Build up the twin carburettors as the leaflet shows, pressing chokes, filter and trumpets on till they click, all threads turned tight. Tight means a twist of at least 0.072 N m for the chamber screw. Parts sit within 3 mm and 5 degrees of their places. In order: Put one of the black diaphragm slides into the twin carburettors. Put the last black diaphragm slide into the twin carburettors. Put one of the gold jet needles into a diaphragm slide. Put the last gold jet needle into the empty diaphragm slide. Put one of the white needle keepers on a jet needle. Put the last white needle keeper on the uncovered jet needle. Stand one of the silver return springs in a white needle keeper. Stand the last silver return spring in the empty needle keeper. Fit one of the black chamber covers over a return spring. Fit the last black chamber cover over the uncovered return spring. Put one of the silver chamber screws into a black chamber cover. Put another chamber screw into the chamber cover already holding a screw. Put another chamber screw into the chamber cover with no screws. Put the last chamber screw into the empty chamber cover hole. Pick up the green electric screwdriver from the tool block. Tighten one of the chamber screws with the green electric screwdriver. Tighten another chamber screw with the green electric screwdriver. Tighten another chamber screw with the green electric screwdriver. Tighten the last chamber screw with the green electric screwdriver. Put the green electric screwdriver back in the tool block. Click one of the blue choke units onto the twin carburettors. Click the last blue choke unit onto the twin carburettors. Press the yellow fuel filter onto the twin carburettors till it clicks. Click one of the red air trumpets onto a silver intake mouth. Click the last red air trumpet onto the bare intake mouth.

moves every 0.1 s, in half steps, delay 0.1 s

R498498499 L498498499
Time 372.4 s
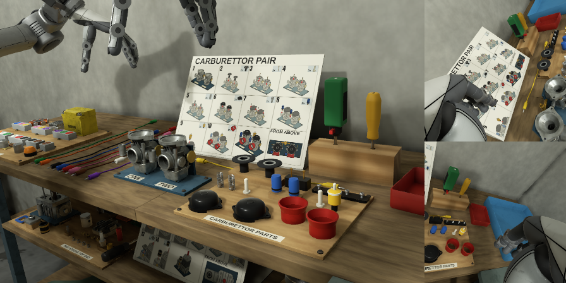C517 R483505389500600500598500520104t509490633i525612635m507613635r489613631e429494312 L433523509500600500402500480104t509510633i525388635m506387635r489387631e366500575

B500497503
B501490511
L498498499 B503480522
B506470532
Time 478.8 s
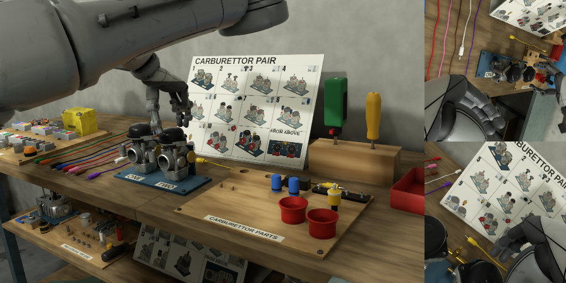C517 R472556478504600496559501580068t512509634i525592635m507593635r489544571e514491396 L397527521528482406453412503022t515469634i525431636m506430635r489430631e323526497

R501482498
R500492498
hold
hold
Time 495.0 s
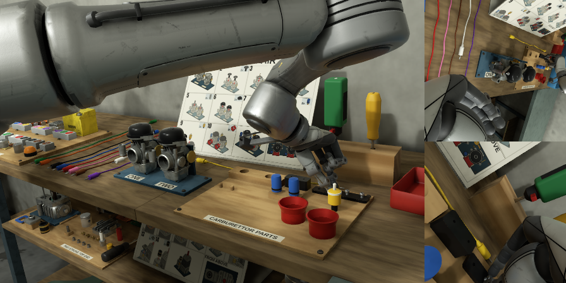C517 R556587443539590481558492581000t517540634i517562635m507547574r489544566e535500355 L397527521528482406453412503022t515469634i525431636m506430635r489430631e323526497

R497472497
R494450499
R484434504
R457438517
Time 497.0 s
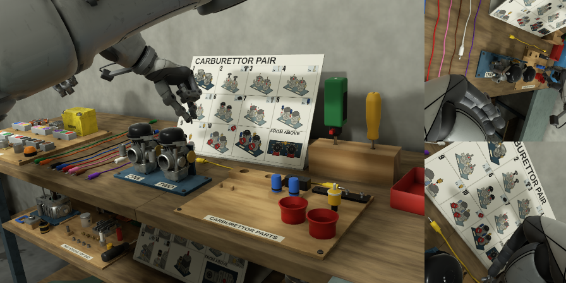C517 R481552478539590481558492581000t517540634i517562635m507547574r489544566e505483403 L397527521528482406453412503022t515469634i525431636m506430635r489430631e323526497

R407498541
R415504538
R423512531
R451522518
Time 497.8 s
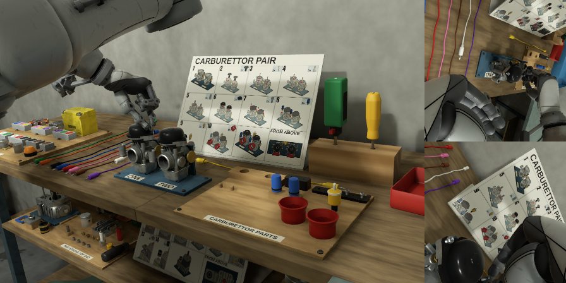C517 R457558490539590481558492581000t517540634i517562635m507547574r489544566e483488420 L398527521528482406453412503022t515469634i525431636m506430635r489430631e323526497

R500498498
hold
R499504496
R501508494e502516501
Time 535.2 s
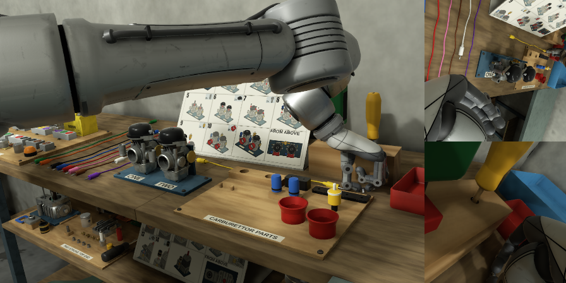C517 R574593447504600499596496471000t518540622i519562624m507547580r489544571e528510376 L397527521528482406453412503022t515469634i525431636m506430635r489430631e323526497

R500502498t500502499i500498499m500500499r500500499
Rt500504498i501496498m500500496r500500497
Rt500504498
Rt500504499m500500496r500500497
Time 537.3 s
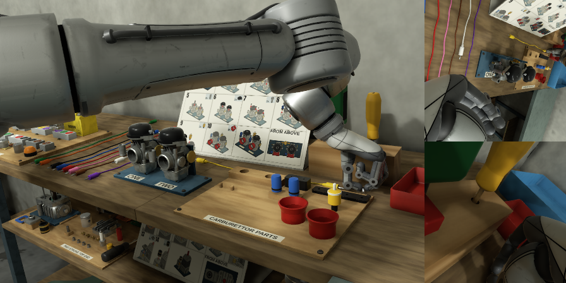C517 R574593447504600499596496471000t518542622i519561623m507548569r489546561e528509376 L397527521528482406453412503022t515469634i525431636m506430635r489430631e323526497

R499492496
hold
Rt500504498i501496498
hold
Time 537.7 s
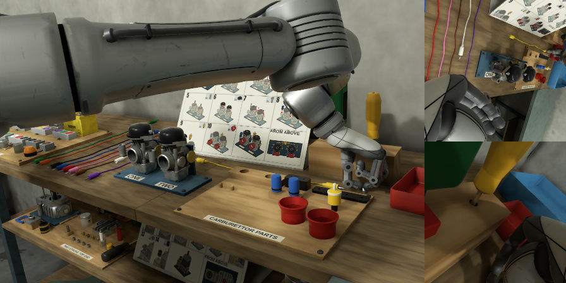C517 R574592447504600499596496471000t518542622i520560623m507548569r489546561e528509376 L397527521528482406453412503022t515469634i525431636m506430635r489430631e323526497

hold
hold
R500492498
R499484496
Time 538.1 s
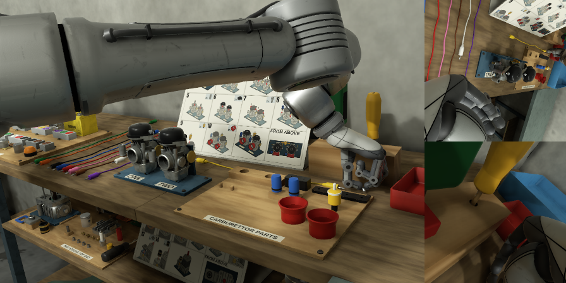C517 R574592447504600499596496471000t518542622i520560623m507548569r489546561e528509376 L397527521528482406453412503022t515469634i525431636m506430635r489430631e323526497

R497480495
R495480495
R493482496
R493482496
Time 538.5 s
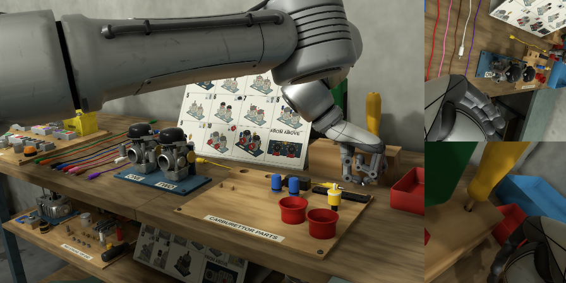C517 R573588446504600499596496471000t518542622i520560623m507548569r489546561e529506374 L397527521528482406453412503022t515469634i525431636m506430635r489430631e323526497

R495488495
hold
hold
hold
R492484492
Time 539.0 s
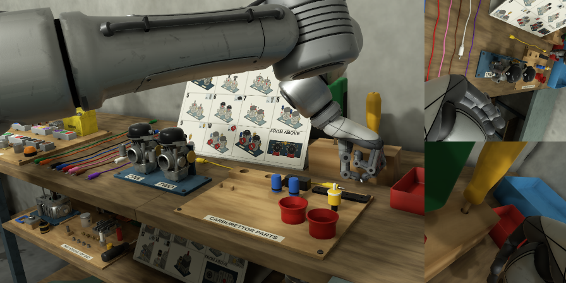C517 R572587446504600499596496471000t518542622i520560623m507548569r489546561e529505374 L397527521528482406453412503022t515469634i525431636m506430635r489430631e323526497

R483470488
R478462485
R474462488502500501500
R471464491507496502500
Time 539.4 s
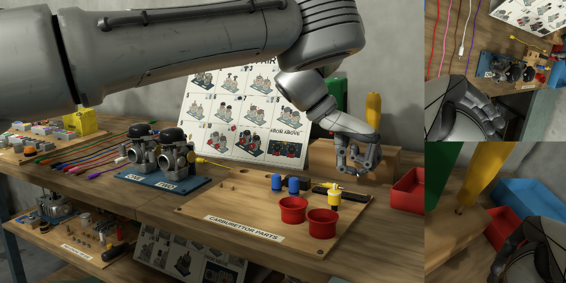C517 R568581444504600500596496471000t518542622i520560623m507548569r489546561e530500370 L397527521528482406453412503022t515469634i525431636m506430635r489430631e323526497

R465468492511494501500
R464470495515492502500
R465474498517492504500
R465478500517492504500
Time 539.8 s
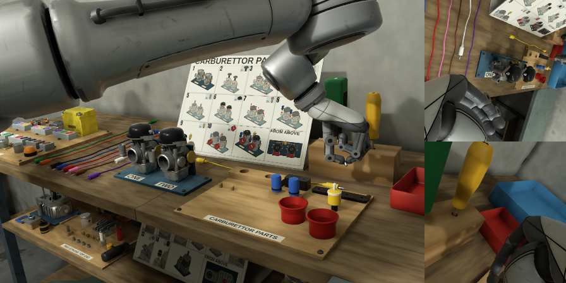C517 R561574444503600509597500475000t518542622i520560623m507548569r489546561e533495362 L397527521528482406453412503022t515469634i525431636m506430635r489430631e323526497

R466482502517492504500
R466484502517490504500
R465484500517490504500
R465484500517490504500
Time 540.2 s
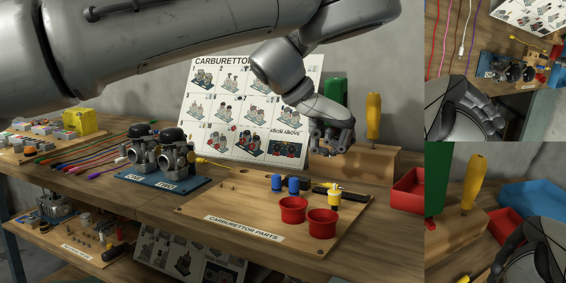C517 R553571446500598522598504482000t518542622i520560623m507548569r489546561e534493355 L397527521528482406453412503022t515469634i525431636m506430635r489430631e323526497

R467482502517492502500
R467482502517492502500
R467482502517490504500
R466484502517490504500
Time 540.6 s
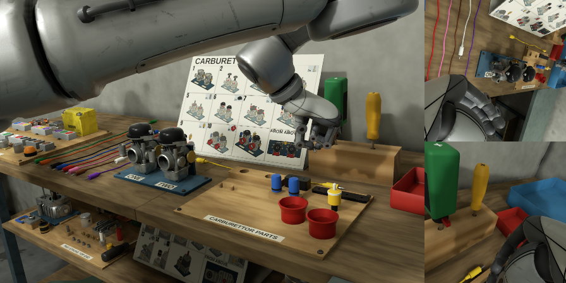C517 R546567447496594534599508490000t518542622i520560623m507548569r489546561e535492349 L397527521528482406453412503022t515469634i525431636m506430635r489430631e323526497

R467484502517490504500
R467484502517492504500
R467484500517492504500
R466484502519490502500
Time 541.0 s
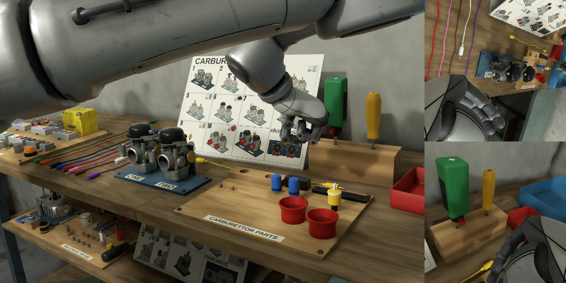C517 R539563448491589545599511497000t518542622i520560623m507548569r489546561e536492344 L397527521528482406453412503022t515469634i525431636m506430635r489430631e323526497

R466484502519490502500
R466486502517490504500
R466488504517490504500
R467490506517492504500
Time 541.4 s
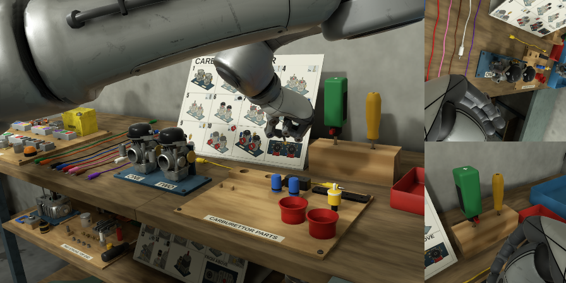C517 R531560450486582556599512506000t518542622i520560623m507548569r489546561e536492340 L397527521528482406453412503022t515469634i525431636m506430635r489430631e323526497

R467490506517492504500
R467490506519490502500
R467492506519490502500
R467496506517492504500
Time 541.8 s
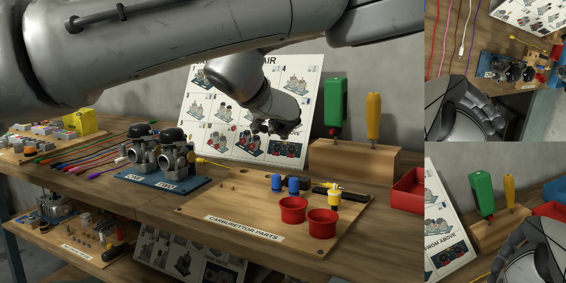C517 R524558452481573565598512515000t518542622i520560623m507548569r489546561e536495337 L397527521528482406453412503022t515469634i525431636m506430635r489430631e323526497

R465496509517492504500
R466498511519490502500e502514501
R466498511519490502500
R464500511517490504500
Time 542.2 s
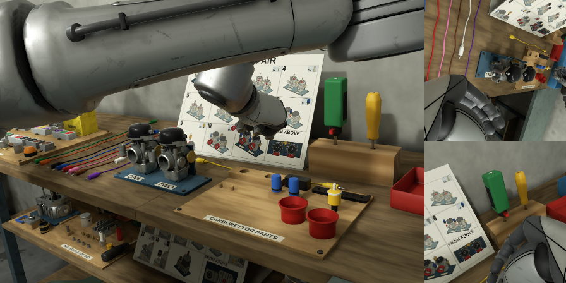C517 R516557455475564573597512523000t518542622i520560623m507548569r489546561e537498337 L397527521528482406453412503022t515469634i525431636m506430635r489430631e323526497

R466500511517492504500
R466500513519492502500
R466500511519490502500
R466500511519490503500t501505498i500496499
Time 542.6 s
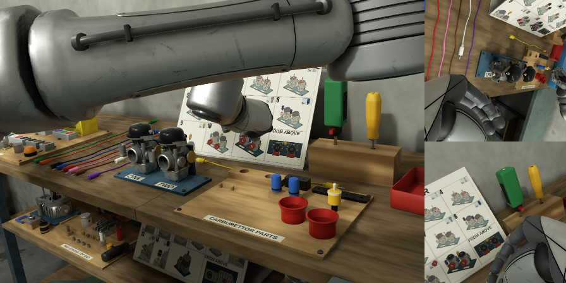C517 R508557459469553579595510531000t518542622i520560623m507548569r489546561e537504338 L397527521528482406453412503022t515469634i525431636m506430635r489430631e323526497

R466500511517492504500
R464500513517492502500
R464500513519490502500e498566500
R462502513519490503500e490624484
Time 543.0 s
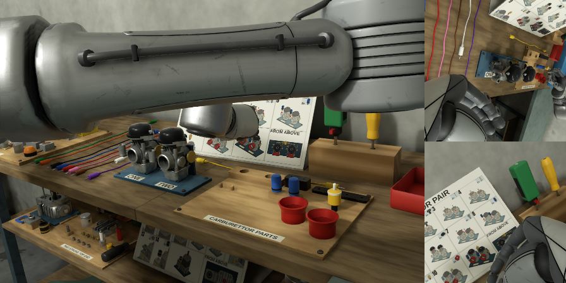C517 R501557462463544582593508537000t518542622i519560624m507548569r489546561e537510339 L397527521528482406453412503022t515469634i525431636m506430635r489430631e323526497

R466502511519490503500e477660473
R469500510519492503500e461666477
R469500510519492503500e449656484
R466502513519492503500e442642490
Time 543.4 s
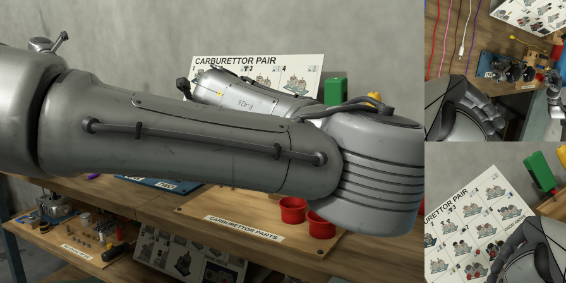C517 R492557465456531584589503546000t518542622i519560624m507548569r489546561e530546334 L397527521528482406453412503022t515469634i525431636m506430635r489430631e323526497

R465502515519492502500e436626499
R463504517517494502500e436606509
R465508519513496503500e440588517
R467512518e447570519
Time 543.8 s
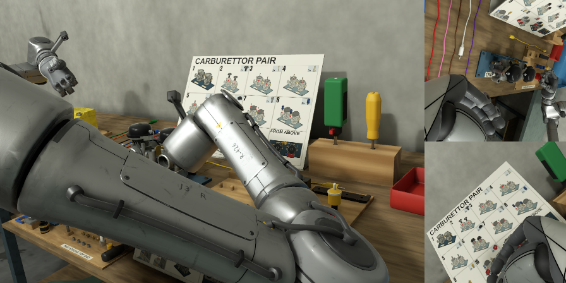C517 R485557469451520585586499550000t518542622i519560624m507548569r489546561e518569336 L397527521528482406453412503022t515469634i525431636m506430635r489430631e324526497

R473510515504498501500e455554519
R483506508e472530513
Re489510507
hold
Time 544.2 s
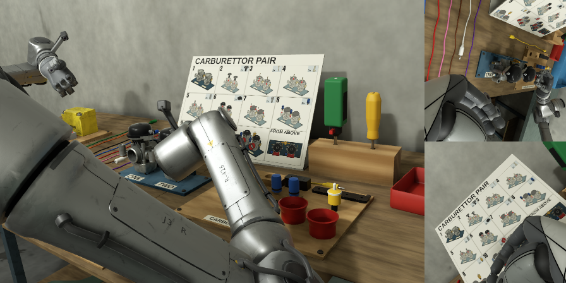C517 R480559473450518584586498551000t518542622i519560624m507548569r489546561e511576338 L397527521528482406453412503022t515469634i525431636m506430635r489430631e324526497

R501498498
hold
L501494496
R499500496e489500499 L501486496e509490502
Re480498495 L499476496e509478502
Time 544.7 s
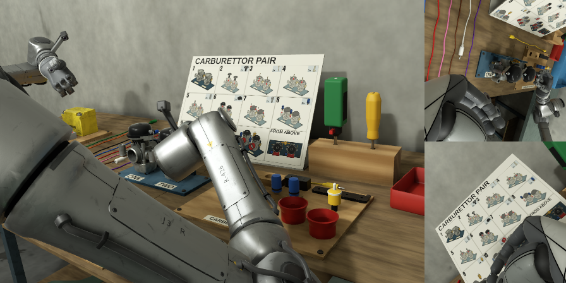C517 R480559473450518585586498551000t518542622i519560624m507548569r489546561e511576338 L397527521528482406453412503022t515469634i525431636m506430635r489430631e324526497

Re476494494 L499468496e509470502
Re475492492 L499466496e509468502
R501500498e475488492 L501462496e509464502
Re475484492 L501460496e509462502
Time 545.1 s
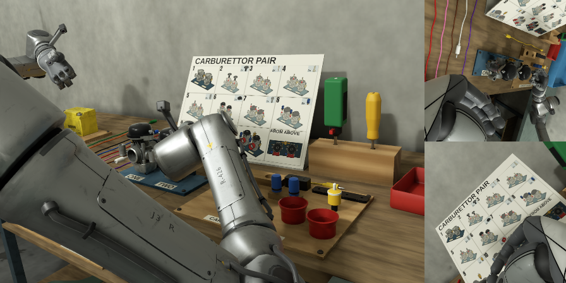C517 R480559472450518584586498552000t518542622i519560624m507548569r489546561e505574336 L397520521528482406453412503022t515469634i525431636m506430635r489430631e324518497

Re475484492 L501460496e509462502
Re480484495 L501464496e509466502
Re484484496 L499470496e509472502
R500496498t500504499e489486499 L500474498e509478502
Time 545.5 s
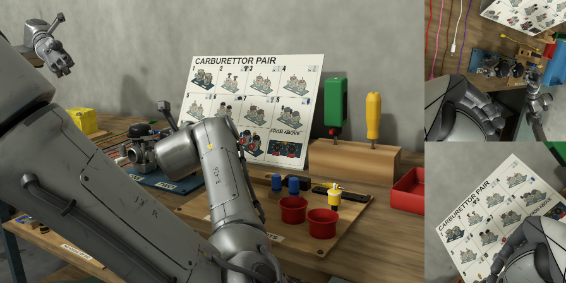C517 R480559472450518585586498551000t518542622i519560624m507548569r489546561e501571334 L397512521528482406453412503022t515469634i525431636m506430635r489430631e323511497

Re494490499 L501482498e509486502
hold
Rt500503499i500498499m500500501r500500501
Rt500502499m500500502r500500502
